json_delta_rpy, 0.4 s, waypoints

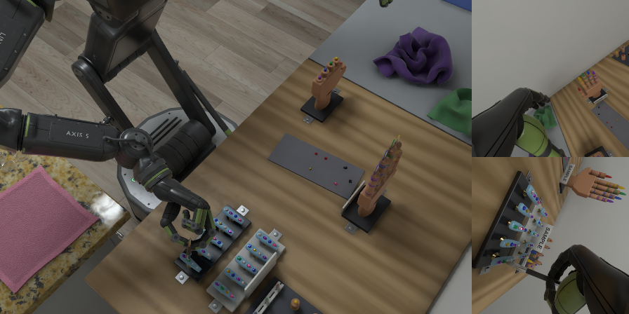R 516 -400 904, 60 -69 -41, 72 69 -11, 1, tips 17 39 107, 18 56 110, 4 55 115, -10 43 56, -22 42 51. L 522 94 1201, 0 0 -100, -100 0 0, 96, tips 15 12 123, 21 -106 124, 4 -106 125, -13 -107 122, -28 -104 102. Base. Camera 834 -586 1757, -38 40 -84, 77 64 -4

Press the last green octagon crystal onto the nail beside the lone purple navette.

{"right": {"position": {"x": -0.5, "y": -0.1, "z": -2.9}, "rotation": {"roll": 0.0, "pitch": 0.1, "yaw": 0.0}, "thumb": {"thumb_x": 2.7, "thumb_y": 16.6, "thumb_z": -13.6}, "index": {"index_x": 5.5, "index_y": -21.4, "index_z": -17.5}, "middle": {"middle_x": 0.6, "middle_y": -5.5, "middle_z": -3.4}, "ring": {"ring_x": -0.1, "ring_y": 0.1, "ring_z": -0.3}, "little": {"little_x": 0.4, "little_y": 0.1, "little_z": 0.1}}, "left": {"position": {"x": -0.1, "y": -0.1, "z": 0.0}}, "base": {"forward": -0.1, "left": 0.1, "turn_left": 0.0}}
